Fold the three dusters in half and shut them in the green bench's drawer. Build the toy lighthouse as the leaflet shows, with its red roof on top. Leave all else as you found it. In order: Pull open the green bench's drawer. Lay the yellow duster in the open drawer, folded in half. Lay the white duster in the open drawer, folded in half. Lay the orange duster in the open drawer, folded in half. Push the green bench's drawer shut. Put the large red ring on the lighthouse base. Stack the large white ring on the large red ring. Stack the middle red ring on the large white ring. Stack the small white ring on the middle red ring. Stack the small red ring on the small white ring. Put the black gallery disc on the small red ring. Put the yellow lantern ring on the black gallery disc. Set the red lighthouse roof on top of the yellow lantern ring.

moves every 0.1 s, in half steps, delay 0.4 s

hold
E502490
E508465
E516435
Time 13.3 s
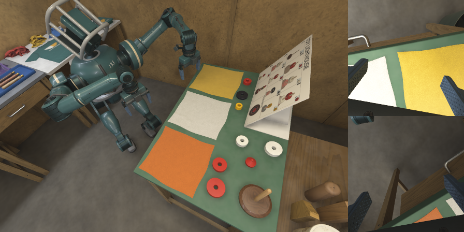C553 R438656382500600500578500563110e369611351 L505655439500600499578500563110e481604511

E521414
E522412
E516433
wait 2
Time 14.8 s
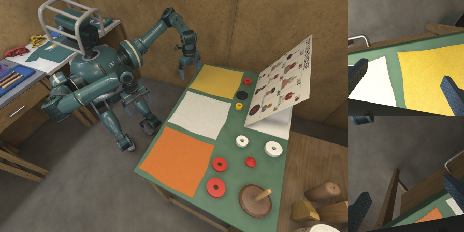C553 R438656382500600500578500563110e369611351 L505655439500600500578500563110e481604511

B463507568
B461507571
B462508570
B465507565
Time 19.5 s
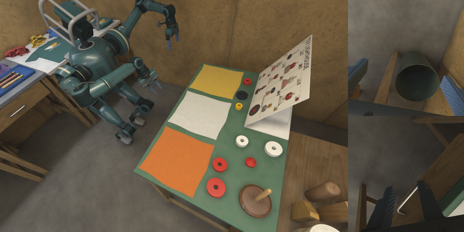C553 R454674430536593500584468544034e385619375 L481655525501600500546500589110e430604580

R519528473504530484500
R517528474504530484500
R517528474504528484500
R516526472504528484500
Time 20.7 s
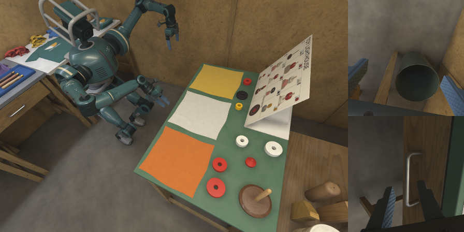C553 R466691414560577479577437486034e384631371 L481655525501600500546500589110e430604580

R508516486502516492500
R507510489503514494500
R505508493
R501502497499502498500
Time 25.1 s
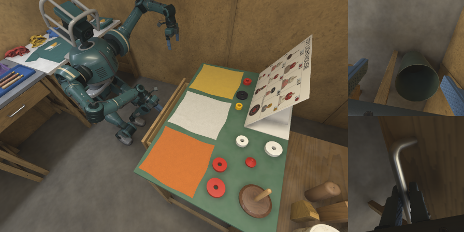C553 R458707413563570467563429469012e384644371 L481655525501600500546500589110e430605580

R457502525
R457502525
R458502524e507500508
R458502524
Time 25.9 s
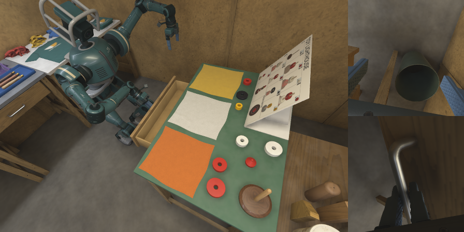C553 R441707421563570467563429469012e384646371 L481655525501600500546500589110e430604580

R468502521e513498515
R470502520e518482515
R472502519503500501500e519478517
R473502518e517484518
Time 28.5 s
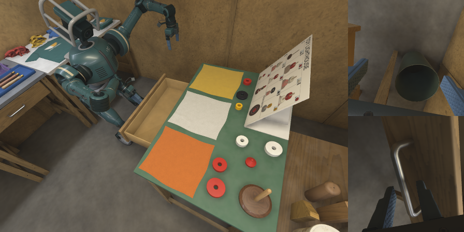C553 R419701434561573469565432467032e392635380 L481655525501600500546500589110e430604580

R510446494517500529500
R511448496517500529500
R511448496514500529500
R510450494514500529500
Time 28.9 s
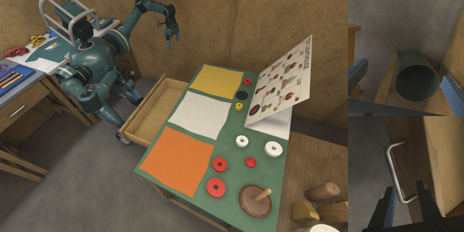C553 R418688434545586477577450461032e385628373 L481655525501600500546500589110e429604580

R510452494513500527500
R509456495513500523500
R507460496512500521500
R507466496508500518500
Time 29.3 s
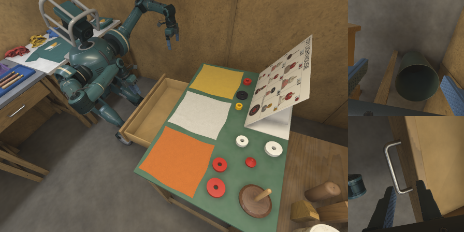C553 R420677433525596487585472456032e380624369 L481655525501600500546500589110e429604580

R507472496506500515500
R503484498503500510500
hold
hold
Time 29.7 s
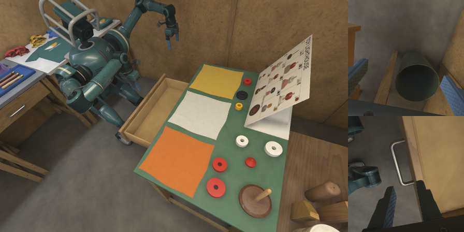C553 R422667432507600497589492454032e380622369 L481655525501600500546500589110e429604580

R500500500
hold
hold
L500498504497498499500
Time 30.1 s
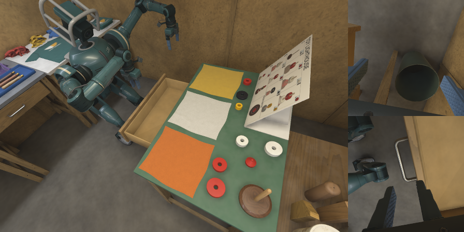C553 R422663431500600500589500454032e381621370 L481655525501600500546500589110e429604580

L500496507496498500500
L498494513494498501500
L497492515491496501500
L498492517488494500500e483516523
L498492520487494501500e482518524
L496492521484496500500e481526527
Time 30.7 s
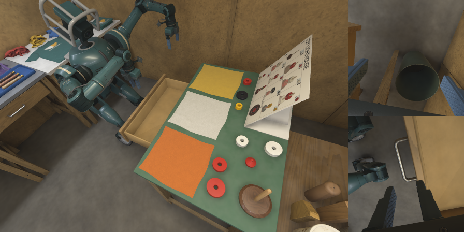C553 R422663431500600500589500454032e381621370 L481655526501600498545502589110e429605581

L495494519482496501500e481538532
L494496517479496500500e483544531
L494496513476498502500e485548527
L492498509474500503500e488554523
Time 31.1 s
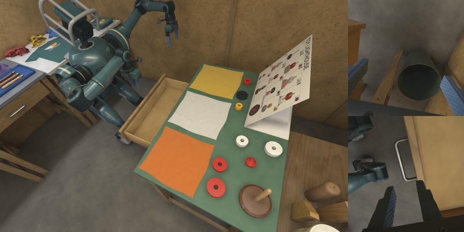C553 R422663431500600500589500454032e381621370 L480653530500599489541510591110e426609586

L492498502471502503500e491564521
L492498493470506501500e497568515
L490498483469510502500e503570510
L491498473469512502500e512572500
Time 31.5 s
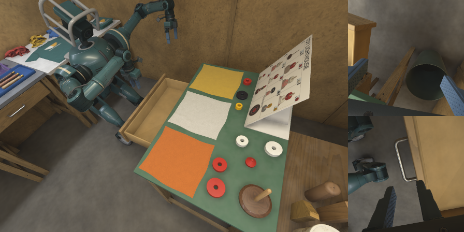C553 R422663431500600500589500454032e381621370 L479652533500596472539525588110e422618592

L491494461469516502500e521570492
L489492453468520500500e529574479
L489484442467526498500e536570470
L486478432468530497500e543566459
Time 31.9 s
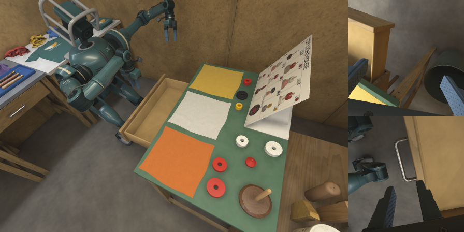C553 R422663431500600500589500454032e381621370 L477651531497588452543545578110e421632596

L486472423469532495500
L489474416473536493500
L499488410480538489500e562534427
L513506402487540485500e562520420
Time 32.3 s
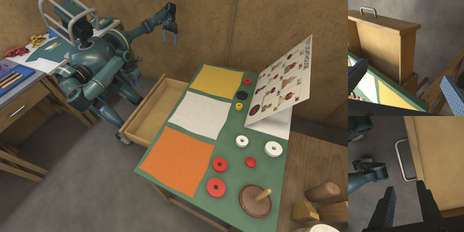C553 R422663432500600500589500454032e381621370 L475650522489576436553559561110e427648592

L522524397492540482500e560506417
L524534394497540479500e555496415
L520536394502538476500e551486413
L513532395507538473500e545474414
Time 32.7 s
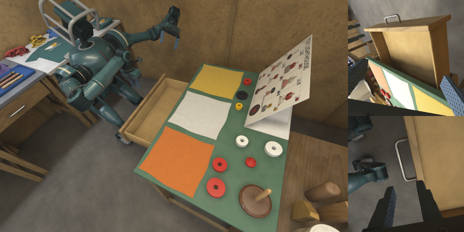C553 R423663431500600500589500454032e381621370 L474645502473563427570564530110e439657579

L507530399510538469500e539466415
L503526406512538468500e533458417
L504522415513536467500e526452421
L505518425517534465500e521444424
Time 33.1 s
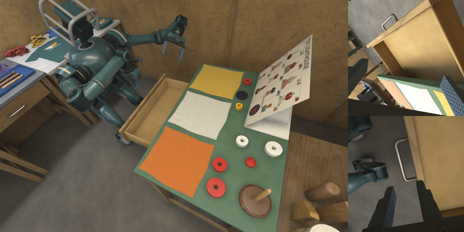C553 R423663431500600500589500454032e381621370 L478652480463568437585552506110e452657560

L507514436519532466500e512446429
L508508447519530466500e508446433
L511504455519528466500e501442442
L512500465519524468500e498446448
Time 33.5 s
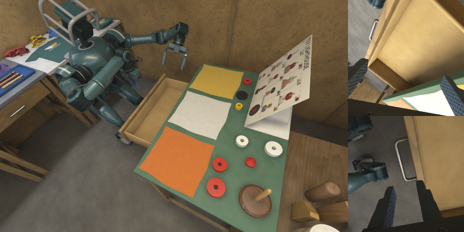C553 R423663431500600500589500454032e381621370 L478656463464580452593534487110e459648542

L513496474521522472500e493448451
L513494483521518476500e491456457
L511490491520514479500e491460464
L511490498518508483500e491466473
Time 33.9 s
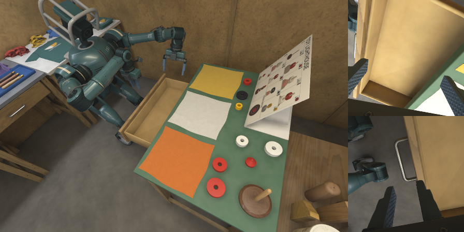C553 R422663431500600500589500454032e381621370 L480658451477593472594514469110e461636527

L510490501515506487500e491472480
L508490502513504490500e492476482
L505492504509502492500e495480487
L504496502507502496500
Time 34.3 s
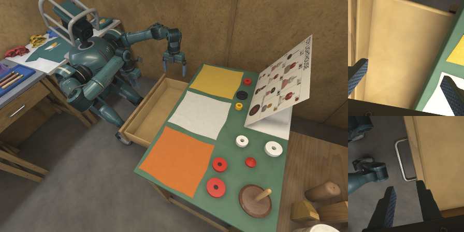C553 R423663431500600500589500454032e381621370 L483657447491599488590503457110e459626518

hold
L500500500502500499500
hold
hold
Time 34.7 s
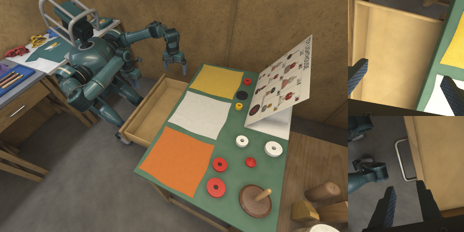C553 R422663431500600500589500454032e381621370 L484655447499600499589500454110e457621514

R502500499500500500528
R515498489
R529494479
R539492468
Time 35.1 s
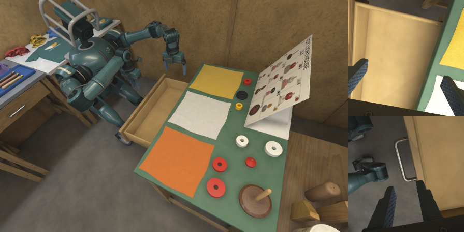C553 R422663431500600500589500454032e381621370 L484655447500600500589500454110e457621514

R548490463
R554488457
R559486454
R562486451
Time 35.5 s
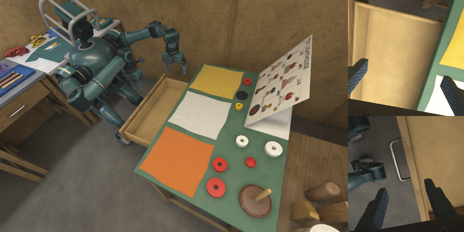C553 R425663429500600500589500454055e381621370 L484655447500600500589500454110e457621514

R563486450
R562486451
R561486453
R557488455
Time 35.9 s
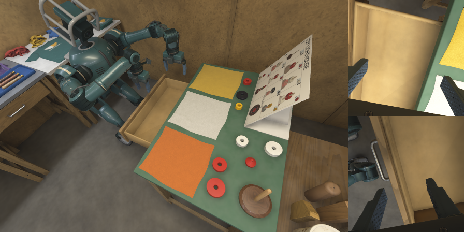C553 R438660419500600500589500454060e382621371 L484655447500600500589500454110e457621514

R551488461
R544490468
R535490473
R521494484
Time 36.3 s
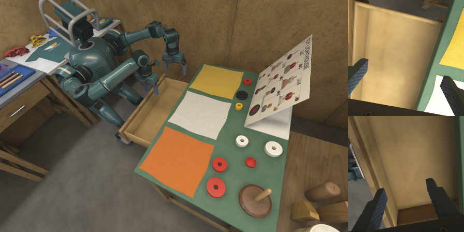C553 R450657410499600500589501454060e386621375 L484655447500600500589500454110e457621514

hold
hold
hold
B501501500
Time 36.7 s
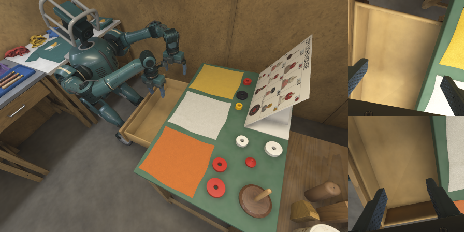C553 R460655403500600500589500454060e390620381 L484655447500600500589500454110e457621514

B505505500
B509510500
R503502501 B514516500
B518521500
B522526500
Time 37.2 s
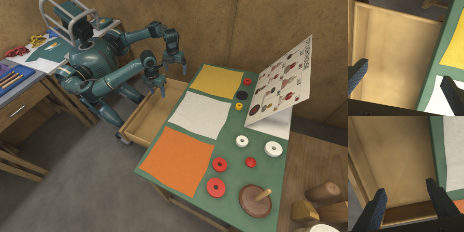C553 R460655402500600500589500454060e391619381 L484655447500600500589500454110e457621514

B525529500
B528532500
B530535500
B531537500
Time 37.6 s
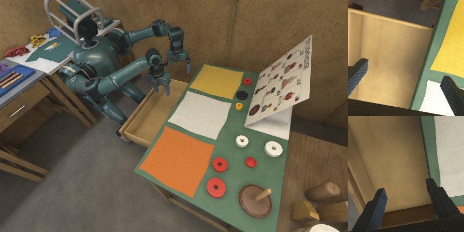C553 R468655405500600500589500454060e398619384 L492655450500600500589500454110e464621517

B532538500
B532537500
B532536500
B530535500
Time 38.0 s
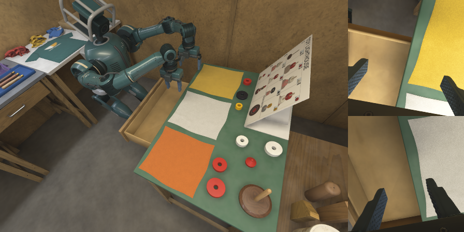C553 R484655412500600500589500454060e414619391 L508655457500600500589500454110e481621523

B528533500
B525529500
B522525500
B518521500
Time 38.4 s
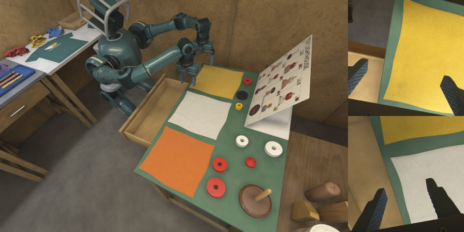C553 R503655420500600500589500454060e434619399 L528655465500600500589500454110e500621531

B514516500
B509511500
hold
hold
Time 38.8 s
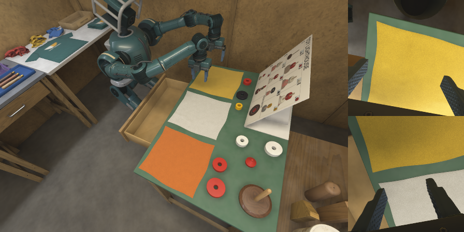C553 R519655426500600500589500454060e449619405 L543655471500600500589500454110e516621537

hold
hold
hold
R503510498 L503510498500500500460
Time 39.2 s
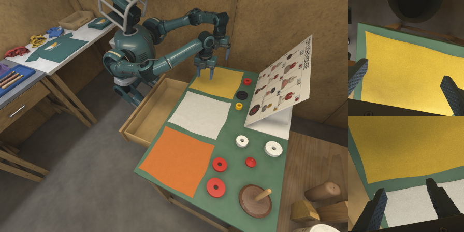C553 R525655429500600500589500454060e455619408 L549655473500600500589500454110e522621540

R509520495 L509520495500500500460
R515530494 L515532494500500500460
R517534493 L517536493500500500462
R519540493 L518540492
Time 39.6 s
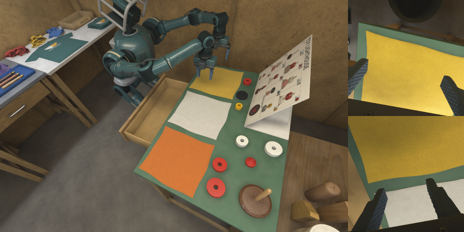C553 R525655429500600500589500454060e455619408 L549655473500600500589500454110e521621540

R520544491 L519542489
R520544491 L520544491
R520544491 L520544491
R519540493 L518542492
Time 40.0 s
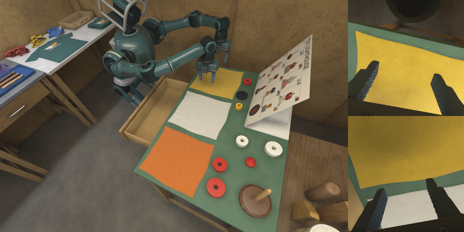C553 R527660427500600500589500454060e456622408 L551660472500600500589500454080e522624539

R517538493 L516538491
R515530494 L515532494
R511524496 L513524495
R506514499 L505514497
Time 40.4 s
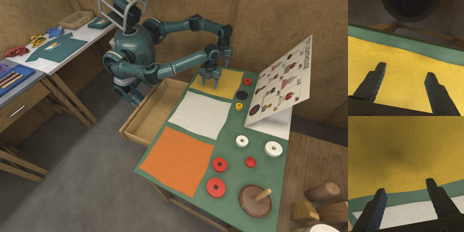C553 R532671425500600500589500454060e459627410 L556671470500600500589500454060e522628536

hold
hold
hold
R501502497 L502502499
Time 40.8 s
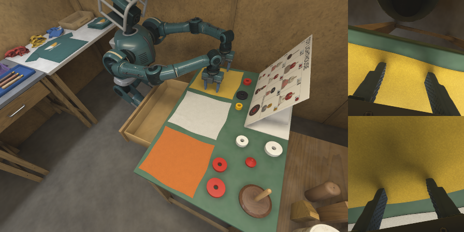C553 R535677424500600500589500454060e461630413 L559677469500600500589500454060e522632533

R502504499 L502504499
R500506500 L500506500
R500508500 L498508501
R500508500 L500508500
R500508500 L500510500
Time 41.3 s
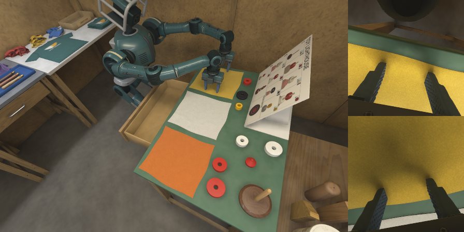C553 R535677424500600500589500454060e461630413 L559677469500600500589500454060e522632533

hold
hold
R500508500500500500497 L500510500501500502497
L500510500501500502509
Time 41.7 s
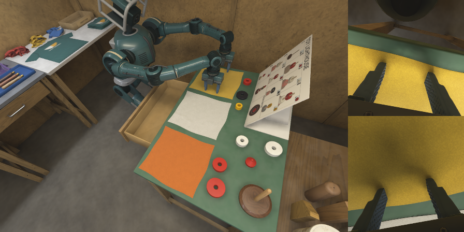C553 R535678424500600500589500454060e461631413 L559678469501600500589499454060e522632533

R502508499500500500497 L500510500501500502509
L498510501501500502497
R502508499500500500497 L498510501501500502496
hold
R502508499500500500497 L500510500501500502497
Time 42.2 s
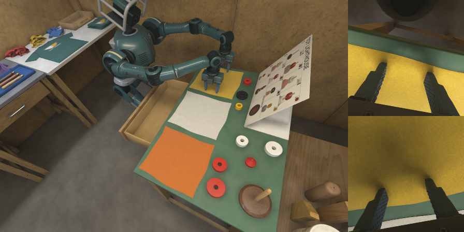C553 R535678424500600500589500454057e461631413 L559678469500600500589500454058e522632533

hold
R502508499500500500497 L500510500501500502497
hold
R502508499500500500497 L500510500501500502497
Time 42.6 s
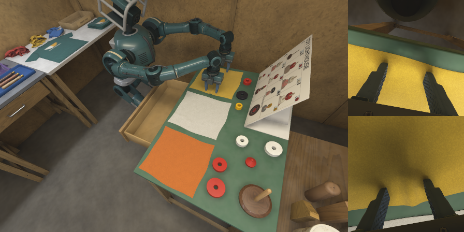C553 R535678424500600500589500454052e461631413 L559678469501600500589500454055e522632533

hold
R502508499500500500497 L500510500501500502497
hold
R502508499500500500497 L498510501501500502497
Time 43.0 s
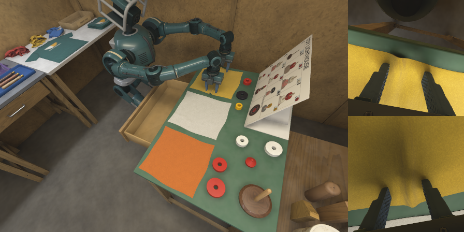C553 R535678424500600500589500454048e461631413 L559678469500600500589500454050e522632533

hold
R502508499500500500497 L500510500499500503497
hold
R502508499500500500497 L500510500501500502497
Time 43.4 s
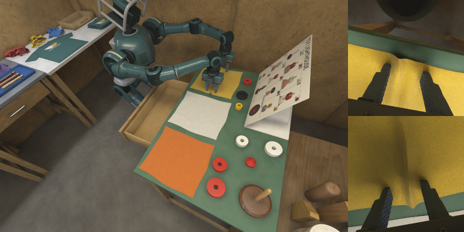C553 R535678424500600500589500454043e461631413 L559678469500600500589500454045e522632533

hold
R502508499500500500497 L498510501501500502497
hold
R501508497500500500497 L500510500501500502497
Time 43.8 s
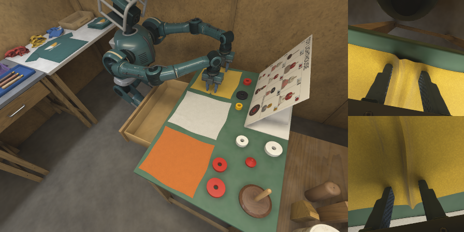C553 R535678424500600500589500454038e461631413 L559678469500600500589500454040e522633533

hold
R502508499500500500497 L500510500501500502497
hold
R502508499500500500497 L498510501501500502497
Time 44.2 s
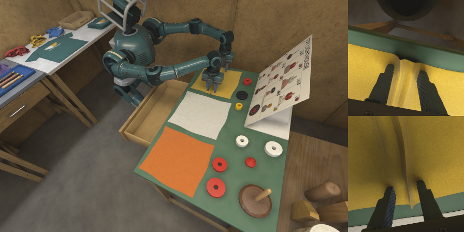C553 R535678424500600500589500454033e461631413 L559678469500600500589500454036e522632533

hold
R499508498500500500497 L498510501501500502497
hold
R502508499500500500497 L500510500501500502497
